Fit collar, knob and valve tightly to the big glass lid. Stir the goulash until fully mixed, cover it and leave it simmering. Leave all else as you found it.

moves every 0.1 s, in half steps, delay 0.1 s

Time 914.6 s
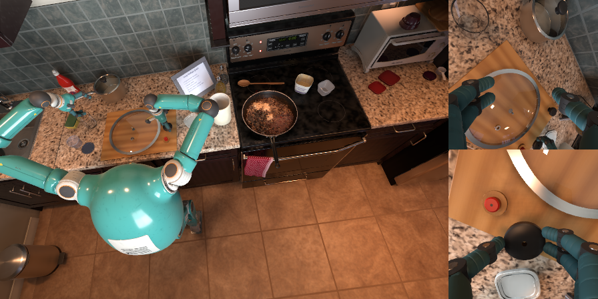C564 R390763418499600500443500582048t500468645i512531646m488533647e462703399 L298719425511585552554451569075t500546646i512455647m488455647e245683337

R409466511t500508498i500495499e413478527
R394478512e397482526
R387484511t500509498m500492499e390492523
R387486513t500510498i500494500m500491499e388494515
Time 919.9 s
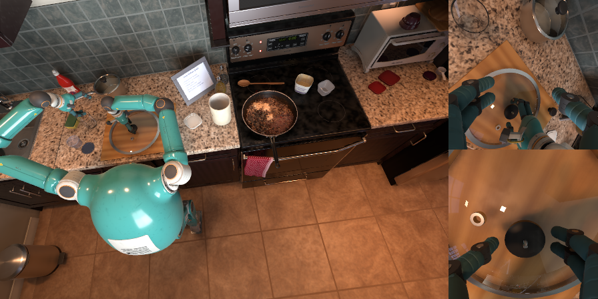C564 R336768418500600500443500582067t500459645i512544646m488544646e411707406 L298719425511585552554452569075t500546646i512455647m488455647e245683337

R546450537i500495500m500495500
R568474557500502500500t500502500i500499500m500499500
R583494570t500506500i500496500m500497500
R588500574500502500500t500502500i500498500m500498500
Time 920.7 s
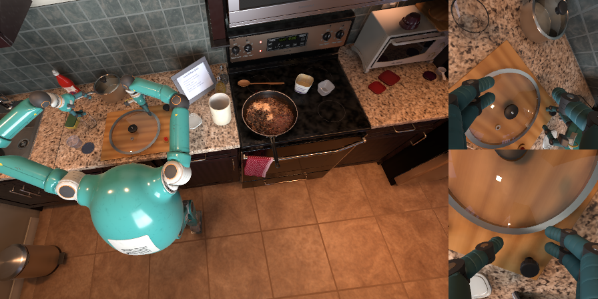C564 R368758445500600500444500583055t500464645i512536646m488536646e434705407 L298719425511585552554451569075t500546646i512455647m488455647e245683337

R575502563i500501500
R555502546500502500500
R532500526
R513500511
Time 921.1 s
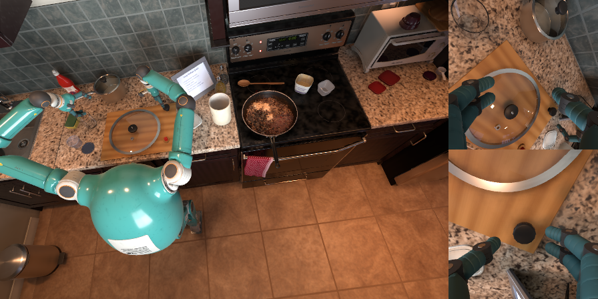C564 R382758456500600500445500584058t500462645i512536646m488537646e438707407 L298719425511585552554451569075t500546646i512455647m488455647e245683337

hold
hold
hold
R499524498t500502500i500499500m500499500
R501548497t500506500i500496500m500496500
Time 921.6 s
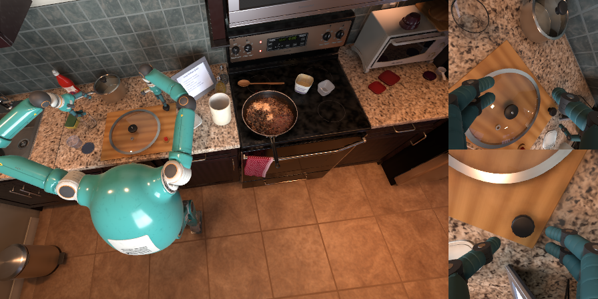C564 R383758458500600500445500584058t500462645i512536646m488537646e438707407 L298719425511585552554452569075t500546646i512455647m488455647e245683337

R501556497t500502500i500498500m500498500
R502548499t500506500i500495500m500495500e509512500
R500542500t500499500i500501500m500501500e506510499
R500534500t500498500m500501500e505516502
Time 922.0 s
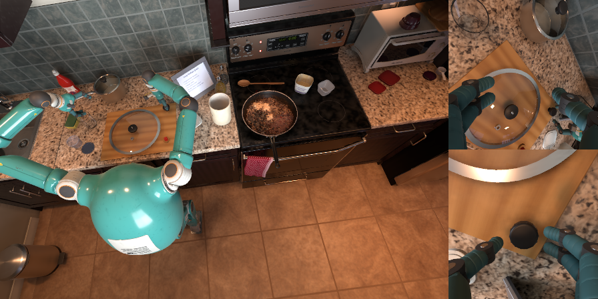C564 R384770457500600500445500584049t500467645i512533647m488533646e440712407 L298719425511585552554452569075t500546646i512455647m488455647e245683337

R499522498
hold
hold
hold
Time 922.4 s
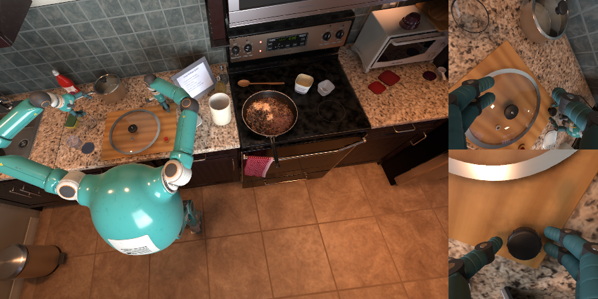C564 R383774457500600500445500584053t500464645i512535646m488534646e440713408 L298719425511585552554452569075t500546646i512455647m488455647e245683337

Rt500504500i500496500m500496500
Rt500512500i500488500m500488500
Ri500488500
Rt500504500i500497500m500497500
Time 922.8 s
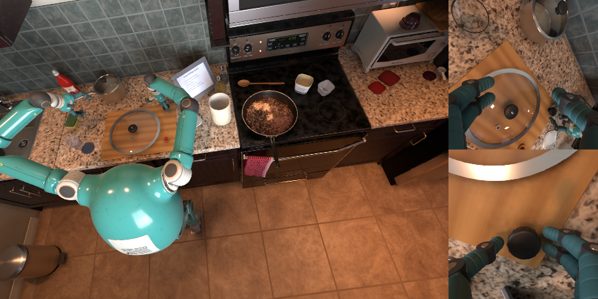C564 R383774457500600500445500584045t500468645i512531647m488530646e440713408 L298719425511585552554452569075t500546646i512455647m488455647e245683337

Rt500512496i500492497m500490497
Rt500524490i500483494m500481493
R501496502t500530486i500478492m500475491
R501474502t500528487
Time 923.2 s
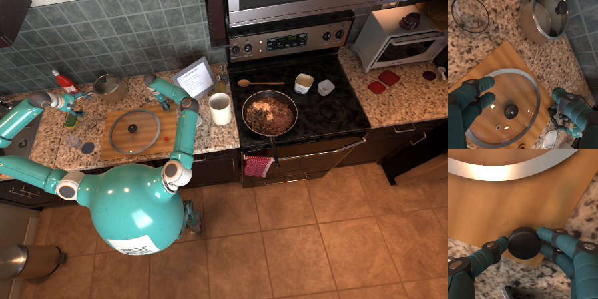C564 R383774457500600500445500584033t500475644i512524645m488526646e440713408 L298719425511585552554452569075t500546646i512455647m488455647e245683337

R500450500t500524491i500483495m500478493
R496430497t500520493i500485496m500481494
R491422491500496500500
R469430475500486500500
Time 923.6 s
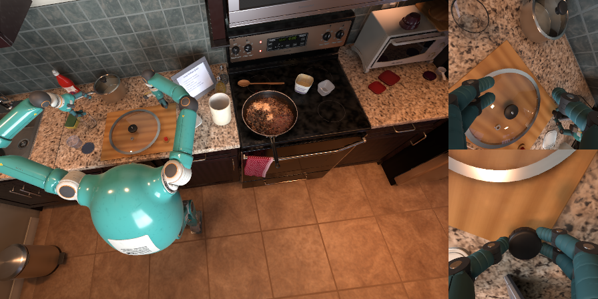C564 R383762457500600500445500584033t500475644i512524646m488527646e439707407 L298719425511585552554452569075t500546646i512455647m488455647e245683337

R442450458500476500500
R421470442500468500500
R409484432500464500500
R402490427500462500500
